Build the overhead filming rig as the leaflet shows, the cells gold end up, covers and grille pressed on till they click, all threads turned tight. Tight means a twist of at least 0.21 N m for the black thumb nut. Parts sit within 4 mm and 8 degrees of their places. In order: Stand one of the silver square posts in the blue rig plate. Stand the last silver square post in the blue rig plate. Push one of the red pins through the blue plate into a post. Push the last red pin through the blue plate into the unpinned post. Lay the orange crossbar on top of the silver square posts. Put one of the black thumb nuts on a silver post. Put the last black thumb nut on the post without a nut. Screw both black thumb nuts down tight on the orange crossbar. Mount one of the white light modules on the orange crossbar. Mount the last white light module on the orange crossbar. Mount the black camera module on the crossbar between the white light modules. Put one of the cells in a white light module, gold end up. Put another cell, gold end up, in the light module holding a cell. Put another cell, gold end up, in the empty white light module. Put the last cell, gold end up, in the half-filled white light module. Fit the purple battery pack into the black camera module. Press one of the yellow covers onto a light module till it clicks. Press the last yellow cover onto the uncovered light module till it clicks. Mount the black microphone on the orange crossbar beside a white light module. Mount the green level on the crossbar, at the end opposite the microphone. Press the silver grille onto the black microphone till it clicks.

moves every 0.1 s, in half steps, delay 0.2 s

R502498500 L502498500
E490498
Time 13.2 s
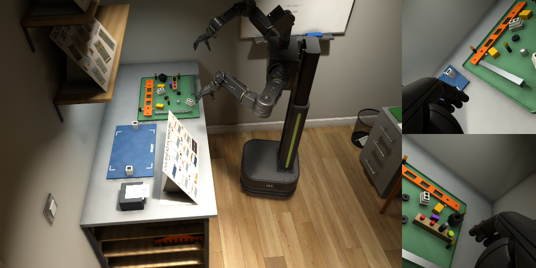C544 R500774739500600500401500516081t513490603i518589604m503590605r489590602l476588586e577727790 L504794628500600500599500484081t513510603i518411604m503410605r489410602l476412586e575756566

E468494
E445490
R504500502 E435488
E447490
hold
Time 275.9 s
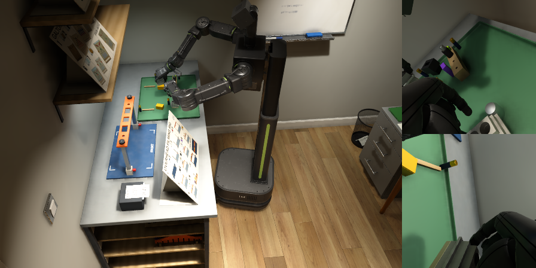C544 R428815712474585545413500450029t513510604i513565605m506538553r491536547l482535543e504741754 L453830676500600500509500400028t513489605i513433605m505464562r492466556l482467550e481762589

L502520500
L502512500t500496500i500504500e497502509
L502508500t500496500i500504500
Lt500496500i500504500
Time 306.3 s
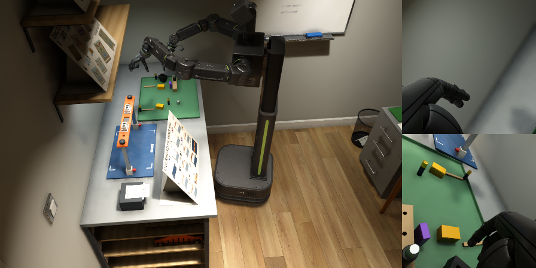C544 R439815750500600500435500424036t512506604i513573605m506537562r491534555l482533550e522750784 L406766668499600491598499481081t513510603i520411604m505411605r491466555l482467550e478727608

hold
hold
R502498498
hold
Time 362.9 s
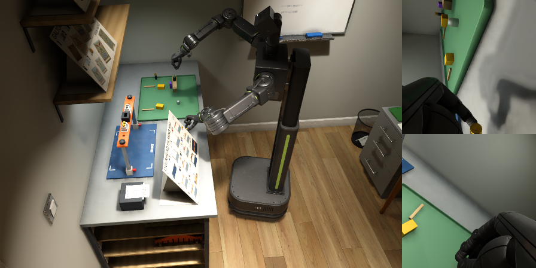C544 R460782698500600500400500508000t513537604i520544605m504543605r492535550l482533546e543723742 L475835616443577470553506415004t513474604i513451606m506463555r492466549l482466544e517763545

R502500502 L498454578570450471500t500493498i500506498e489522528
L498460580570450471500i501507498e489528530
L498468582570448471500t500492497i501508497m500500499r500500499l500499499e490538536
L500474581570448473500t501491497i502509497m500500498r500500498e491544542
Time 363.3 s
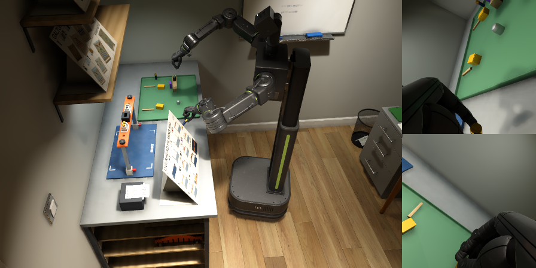C544 R460782699500600500400500508000t513537604i520544605m504543605r492535550l482533546e544723742 L475827628461591487574522436004t513473605i513451606m506463556r492465550l482466545e515763548

L500480581572448473500t501490497i501510496l500499498e496552543
L502484579573448475500m500499498r499499498e500558545
L502490579573448475500e505564550
L502498579571448477500i501509497e508570555
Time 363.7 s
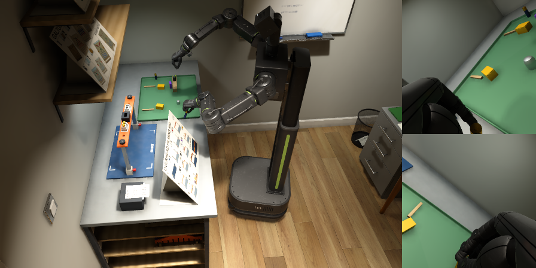C544 R460782699500600500400500508000t513537604i520544605m504543605r492535550l482533546e544723742 L475823642476596515591527470003t512473604i513452605m506463555r492465549l482465544e514770554

L504506577569448477500e515574558
L504516570567450478500e521576559
L505526560560454481500e526574554
L506540546552460485500e530568545
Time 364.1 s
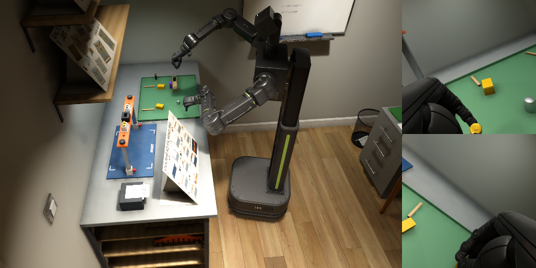C544 R460782699500600500400500508000t513537604i520544605m504543605r492535550l482533546e544723742 L475822655480587545598519507003t512472604i513452605m506462553r491464547l482465543e515780562

L506548531537470489500
L505548515
L503538506510492498500
L502522500504498499500t502493498i501507498
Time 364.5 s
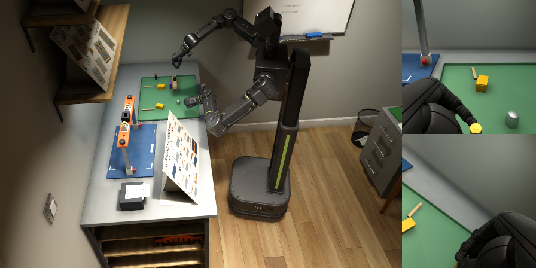C544 R460782699500600500400500508000t513537604i520544605m504543605r492535550l482533546e544723742 L475827664475573564594503533003t512472604i513451605m506462553r491464547l482465543e519791570

Lt502496499i501504499m500501501r500500501l501500501
L502502500m500501502r500501502l501501502
Lm500501503
Lt500496499r500501502
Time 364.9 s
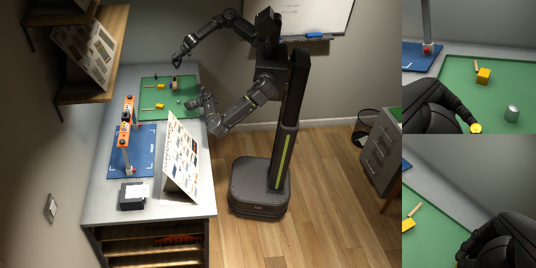C544 R460782699500600500400500508000t513537604i520544605m504543605r492535550l482533546e544723742 L475832665474570567593500536003t513473604i513451606m506462554r491464548l482465543e521794571

hold
L502496500496500501500
L502496500494502501500
L502498500
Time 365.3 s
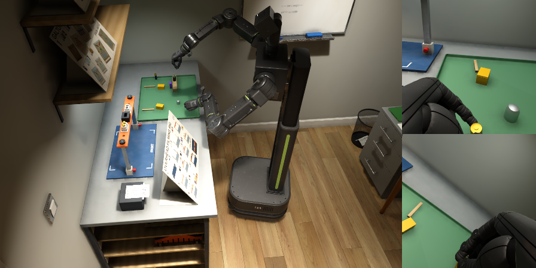C544 R460782699500600500400500508000t513537604i520544605m504543605r492535550l482533546e544723742 L475832665474570567593500536003t513473604i514451606m506463556r491465550l482466545e521794571

L502502500
L502506498
L502506498
L502506498
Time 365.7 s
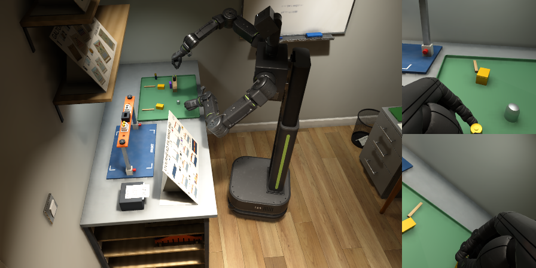C544 R460782699500600500400500508000t513537604i520544605m504543605r492535550l482533546e544723742 L475832666474572565593501536003t513472604i514451606m506463556r491465550l482466545e521794571

L502504500
L502504500
hold
hold
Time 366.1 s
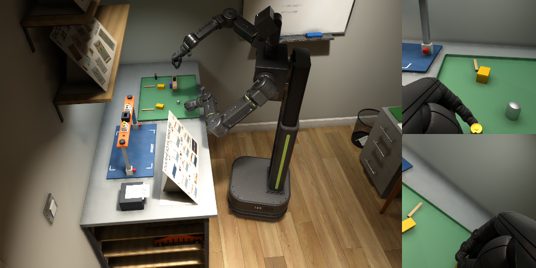C544 R460782699500600500400500508000t513537604i520544605m504543605r492535550l482533546e544723742 L475833665474572565594501535002t513472604i514452605m506463556r491465550l482466545e521794571

hold
hold
hold
hold
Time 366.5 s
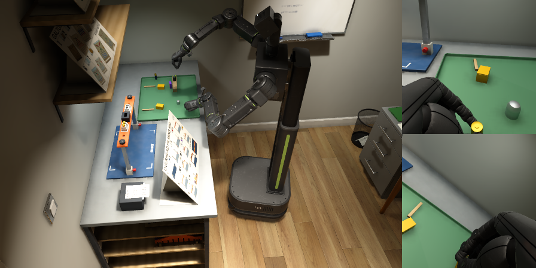C544 R460782699500600500400500508000t513537604i520544605m504543605r492535550l482533546e544723742 L475833666475572565594501535002t513472604i514452605m506463557r491465550l482466545e521795571

hold
L502500498
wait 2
L502498498498500500500t500498500i500502500
Lt500501500i500499500
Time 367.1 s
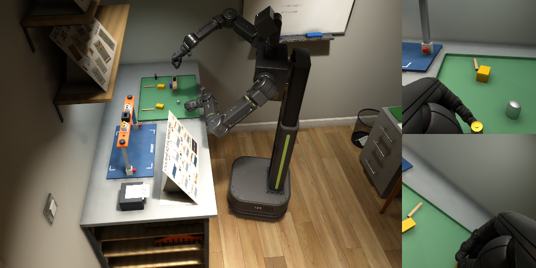C544 R460782699500600500400500508000t513537604i520544605m504543605r492535550l482533546e544723742 L475833665474572565594501535001t514472604i514452605m506463557r491465550l482466545e521795571

hold
L502498500500500500500t500502500i500498500
Lt500502500i500498500
L504496497t500503500i500497500
L506486489t499506500i499493500m500500502r500500502l500500501
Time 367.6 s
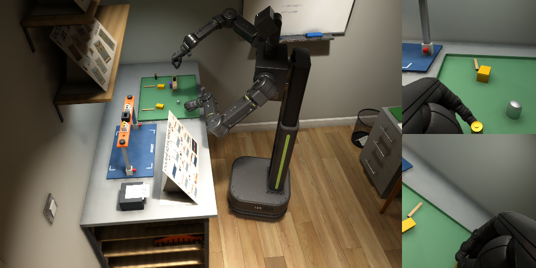C544 R460782699500600500400500508000t513537604i520544605m504543605r492535550l482533546e544723742 L475833665474572564594502535004t513473604i514451606m506463557r491465550l482466545e521794571

L510476478m500500504r500501503l500501503
L515466469496504501500t499502500m499500504l500501503
L518460464490512502500m499501503r500501502e489468459
L526454463480526502500t500505500i500493500m500500502r500500502l500500501e481450451
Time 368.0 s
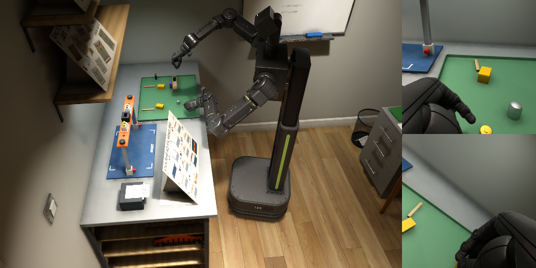C544 R460782699500600500400500508000t513537604i520544605m504543605r492535550l482533546e544723742 L476832664475572564594501535012t513479604i513444606m506463559r491466552l482466547e521794570

L532452462468540504500t500511500i500488500l500500501e476436447
L540452462458552505500t500516500i499484500l500500501e474426448
L546452463452560506500t500518500i500483499r500500501e473418452
L547454467450562507500t500518500i500483499e473416460
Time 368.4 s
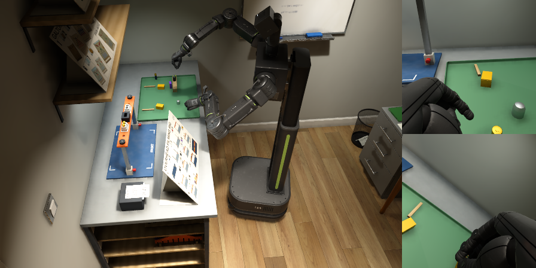C544 R460782699500600500400500508000t513537604i520544605m504543605r492535550l482533546e544723742 L479825658480577560597505525021t512484604i513437606m505464562r491466555l482467549e519788563

L546458471452562507500t500516499i500485498l501500501
L540464475456554506500
L535470478462546505500
L529474483470536503500
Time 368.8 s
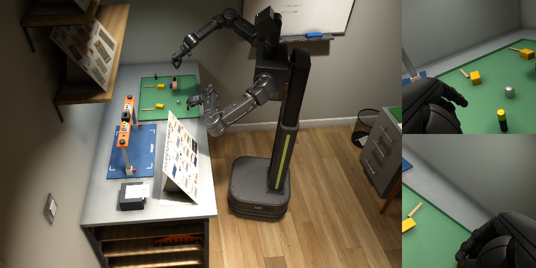C544 R460782699500600500400500508000t513537604i520544605m504543605r492535550l482533546e544723742 L487819653494590543599511491055t512506604i512414605m506463562r491466555l482467550e515775556

L522480486478528502500
L515486491486518501500
hold
hold
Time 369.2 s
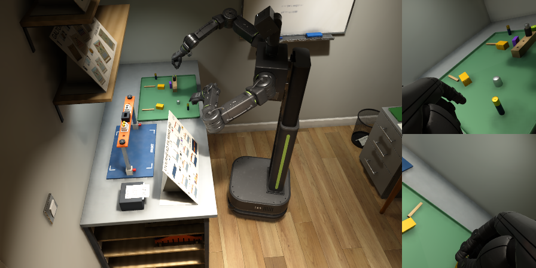C544 R460782699500600500400500508000t513537604i520544605m504543605r492535550l482533546e544723742 L491815649499596526594510468061t512510603i512411604m506463562r491466556l482467550e513768554

hold
hold
Li501500500m500500501
Li503500500m499499510
Li505500501m498490528
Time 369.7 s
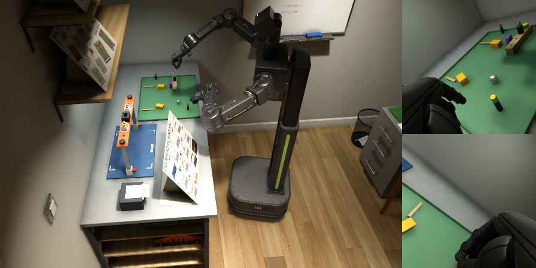C544 R460782699500600500400500508000t513537604i520544605m504543605r492535550l482533546e544723742 L492814648500597523593509463061t512510603i512411604m506463562r491466556l482467550e513766553

Li506500500m499465539
Lm500454530
Lm502463514
Lm502477501
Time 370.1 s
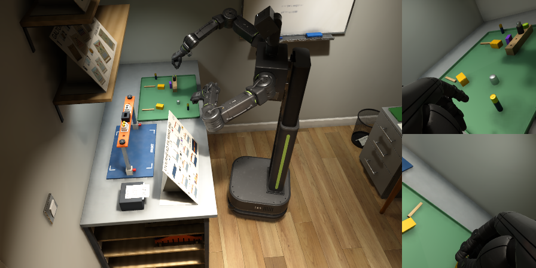C544 R460782699500600500400500508000t513537604i520544605m504543605r492535550l482533546e544723742 L492814648500597523593509463071t512510603i518411604m504442600r491466556l482467550e513766553

Lm501490499
hold
hold
hold
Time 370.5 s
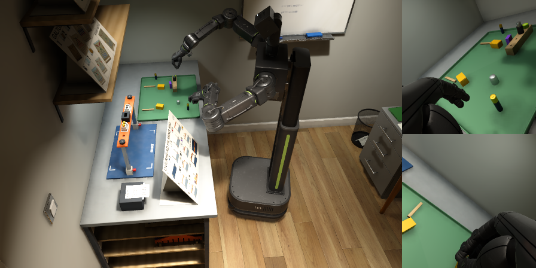C544 R460782699500600500400500508000t513537604i520544605m504543605r492535550l482533546e544723742 L492814648500597523593509463081t512511603i520411604m506411605r491466556l482467550e513766553

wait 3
L507506495494508501500t500491501i500509501m500505500
L513512492490514502500t500485501i500515501m500511500
L516514489486518502500t500485501i500515501m500513500
L515512491488516502500t500487500i500514500m500512500
Lt500487500i500513500m500512500
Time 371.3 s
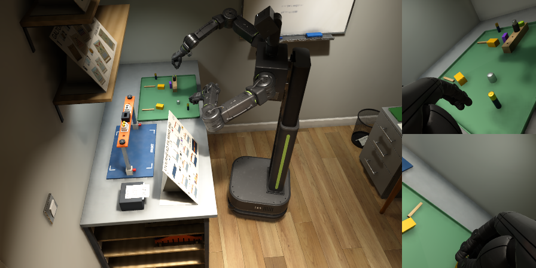C544 R460782699500600500400500508000t513537604i520544605m504543605r492535550l482533546e544723742 L493815648501598520591508459066t512499604i519423605m506419605r491466556l482467550e513766553

L506504497496506501500t500487500i500511500m500512500
L504502497t500495500i500505500m500512500
Lt500497500i500503500m500505500
Lt500497500m500504500
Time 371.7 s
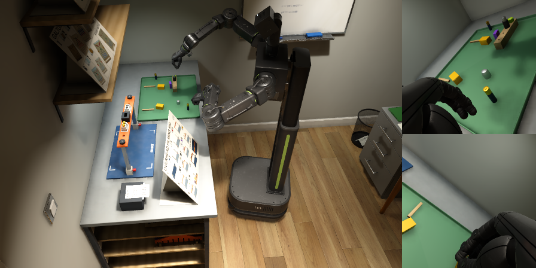C544 R460782699500600500400500508000t513537604i520544605m504543605r492535550l482533546e544723742 L494816647501599516588507453035t512484605i520438605m506434605r491466556l482467550e513765553

Li500502500m500501500r500500499l500500499
Lt500499500i500501500m500502500r501500500l500500499
Lt501497500i500502500m500502500r500500499 B503498500
Lt500499500i501500500m500501500r500500501l500500501 B512491500
B525482500
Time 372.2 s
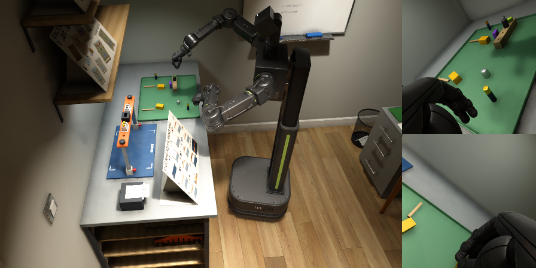C544 R460782699500600500400500508000t513537604i520544605m504543605r492535550l482533546e544723742 L495817646501599516588507453029t512481605i519441605m505439605r492466555l482467550e513765553

Lt500501500i500499500 B536474500
B543470500
Lr500500499 B545469500
B541471501
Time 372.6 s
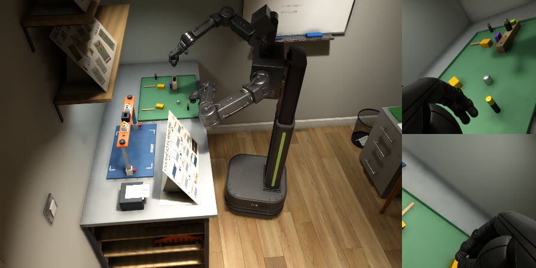C544 R453781706499600501400499508000t513537604i520544605m504543605r492535550l482533546e536724750 L487816653501599516588507453027t513480605i520441605m505441605r492466556l482467550e505765561

B532476501
B521485500
hold
hold
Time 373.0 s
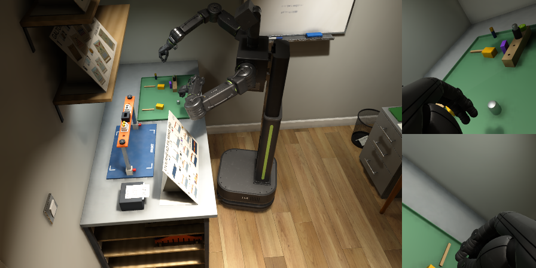C544 R437783722500600500400500508000t513537604i520544605m504543605r492535550l482533546e522723765 L472817670501599515588506453028t513481605i520441605m505440605r492466555l482467550e491765575

hold
hold
hold
hold
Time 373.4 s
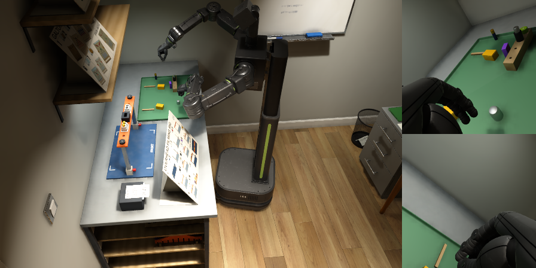C544 R437781723499600501400499508000t513537604i520544605m504543605r492535550l482533546e520723767 L471816670501599516588507453028t513481605i520441605m505440605r492466555l482467550e489765577

hold
hold
hold
hold
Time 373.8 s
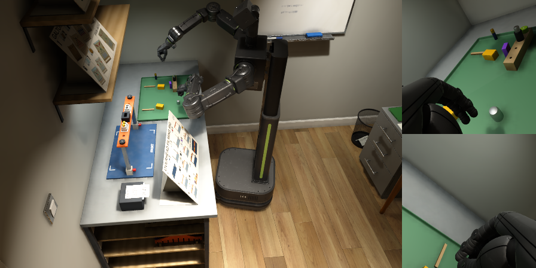C544 R436782723500600500400500508000t513537604i520544605m504543605r492535550l482533546e520723767 L470817671501599516588506453028t513481605i520441605m505440605r492466555l482467550e489765577

hold
L508506490490512502500
L517514479480524504500
L521526472474530505500
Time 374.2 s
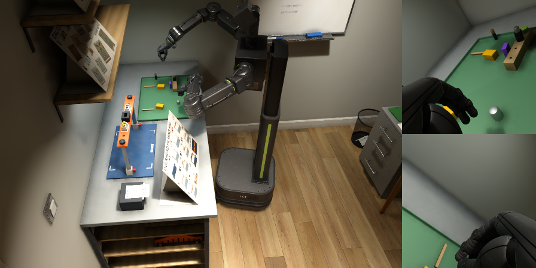C544 R436782723500600500400500508000t513537604i520544605m504543605r492535550l482533546e520723767 L471817671501599516588507453028t513481605i520441605m505440605r492466555l482467550e489765577

L520534474474530505500
L515538481482522503500
L508536490
L505526495
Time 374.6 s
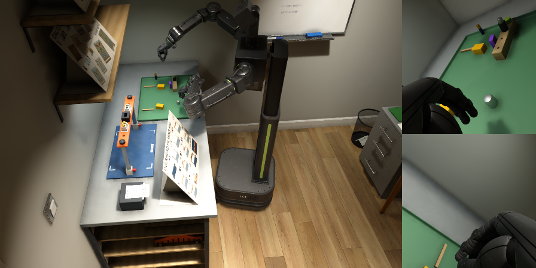C544 R436782723500600500400500508000t513537604i520544605m504543605r492535550l482533546e520723767 L473820667500600504581502441028t513481605i520441605m505440605r492466555l482467550e489764576

hold
hold
hold
L502500500
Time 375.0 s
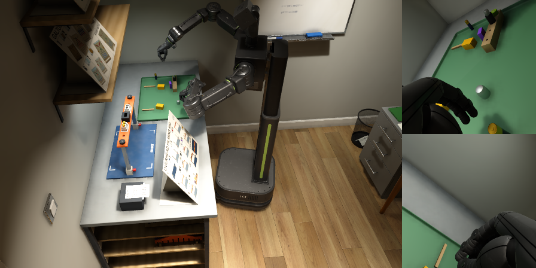C544 R436782723500600500400500508000t513537604i520544605m504543605r492535550l482533546e520723767 L474825665500600500578500437028t513481605i520441605m505440605r492466555l482467550e489765576

hold
L505504503
L510512508
L512522512
L510530512
L508532511t500495500i500504500m500505500
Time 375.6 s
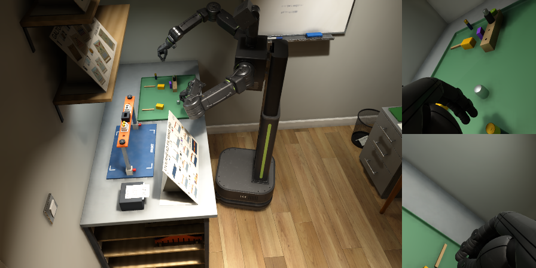C544 R436782723500600500400500508000t513537604i520544605m504543605r492535550l482533546e520723767 L474826666500600500578500437028t513481605i520441605m505440605r492466555l482467550e489766577

L507528507e497510515
L505520503500500500500t500495500i500504500m500505500e497506509
L502512500t500495500i500505500m500505500
Lt500495500m500505500
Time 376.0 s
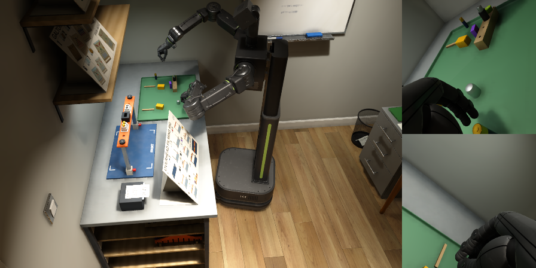C544 R436782723500600500400500508000t513537604i520544605m504543605r492535550l482533546e520723767 L475831668500600500578500437021t513477605i520443605m505444605r492466555l482467550e489769579

L502504500t500495500i500505500m500505500
Lt500495500i500505500m500505500
Lt500500499i500505500m500501500
Lt500497499i500501500m500501499
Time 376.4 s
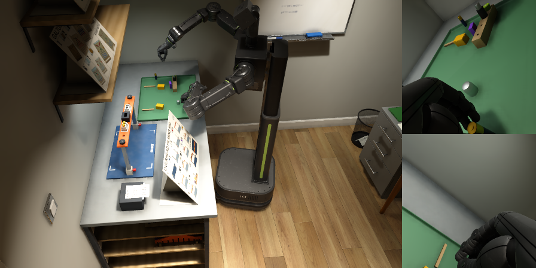C544 R436782723500600500400500508000t513537604i520544605m504543605r492535550l482533546e520723767 L475832668500600500578500437011t513472605i520449605m505450605r492466555l482467550e489770579

Lt501491497i499502499m500503498l500500499
Lt501486496i499504498m499505498r500500497l500500498
Lt501489497i499504498l501500498
L502496500i499505498l501500498
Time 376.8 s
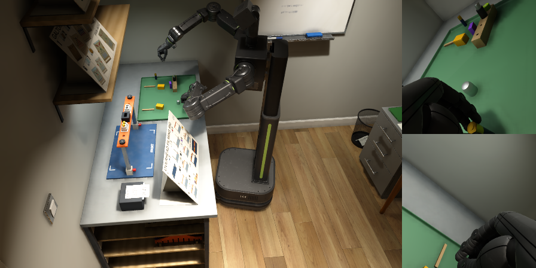C544 R436782723500600500400500508000t513537604i520544605m504543605r492535550l482533546e520723767 L475833668500600500578500437008t513471604i520451606m506451605r492466555l482467550e489770579

L502484498t501492497r500500498l501500498
L500466498r500500498
L492446489500496500500
L480432481500490500500r500500498l500500498
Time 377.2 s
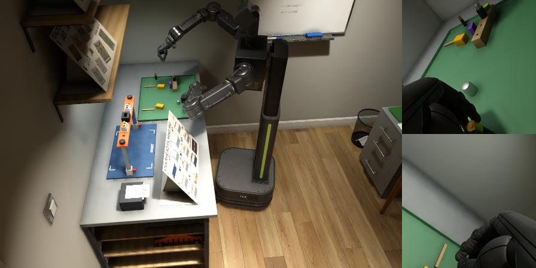C544 R436782723500600500400500508000t513537604i520544605m504543605r492535550l482533546e520723767 L476832668500600500578500437006t513470604i520450605m505452605r492467552l483467548e489769579

L461418464500486500500
L444408449498482500500e507436460
L430402437498480500500t500492497i499506498r500499498l500499498e514430451
L423402431500478500500e519432450
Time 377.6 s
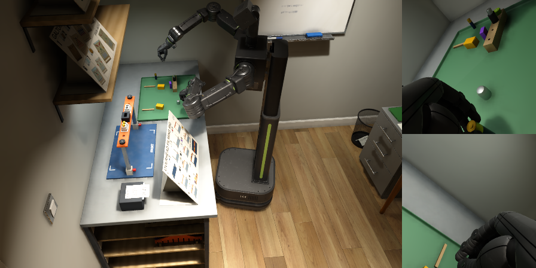C544 R436782723500600500400500508000t513537604i520544605m504543605r492535550l482533546e520723767 L473823665500600500580500440006t513470604i520450605m505452605r492467550l482467545e489764576

L418404425500478500500t500489497i499507498m500505498
L415406424500478500500r500499499l500499499
L413408422500478500500
L411412422500476500500t501488496i498507497
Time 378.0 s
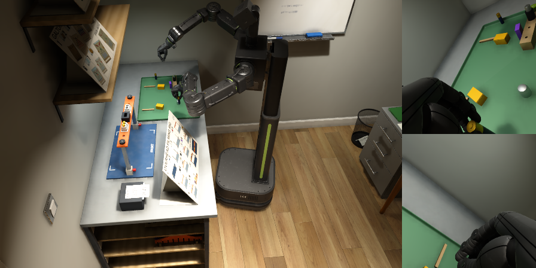C544 R436782723500600500400500508000t513537604i520544605m504543605r492535550l482533546e520723767 L461808655500600500586500449006t513470604i520450605m505452605r492466548l482466544e492754568

L411414420500476500500r499499499
L411416420498476500500m500506497
L410416418498476502500
L410418418498476502500r500499500e505468495
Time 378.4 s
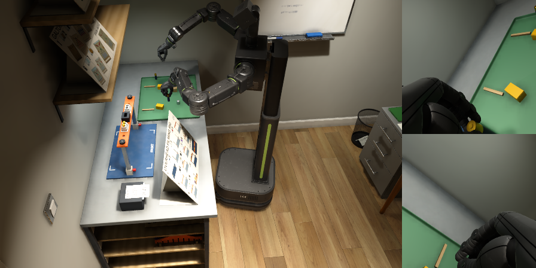C544 R436782723500600500400500508000t513537604i520544605m504543605r492535550l482533546e520723767 L446794643501600500592500461006t512470604i520450605m505452605r492465547l482465543e496747562

L408418417500476502500e502470500
L408422417500476502500e497468507
L406424417500476502500
L406426415498476502500
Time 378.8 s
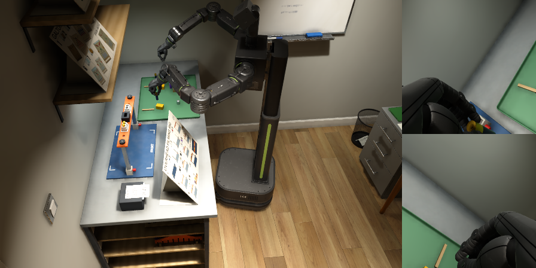C544 R436782723500600500400500508000t513537604i520544605m504543605r492535550l482533546e520723767 L432781630500600500596500473006t512470604i520450605m505452605r491464547l482465543e497742561

L404428416498476502500
L404432416498474502500
L406440417498474502500
L413452420498474502500
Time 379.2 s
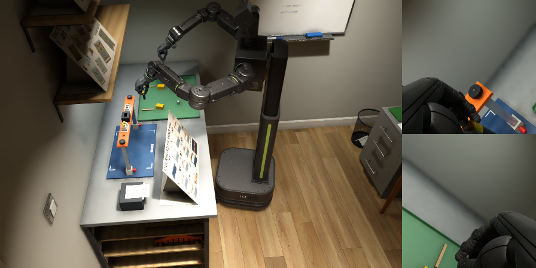C544 R436782723500600500400500508000t513537604i520544605m504543605r492535550l482533546e520724767 L416769616500600500599500486006t512470604i520450605m505452605r492464547l482465543e496738563

L425478432498476502500
L442504447498480502500
L464524468498486502500
L483532485
